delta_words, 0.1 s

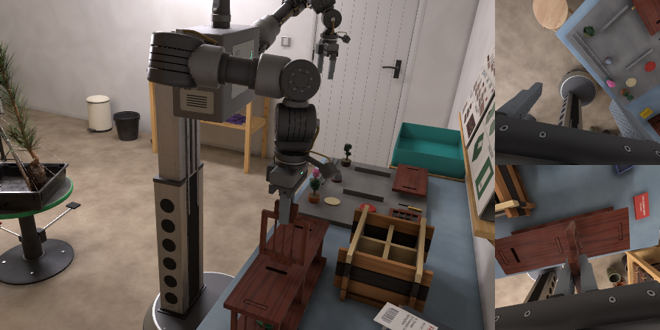R 99 442 747, 0 100 0, -41 0 -91, 10. L 326 309 1656, 0 100 0, 19 0 -98, 110. Base. Camera 732, 2 40 92, 100 -4 0

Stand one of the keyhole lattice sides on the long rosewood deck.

R left 9 down 17 away 3 tipaway 0 close 10 L right 0 B500500500
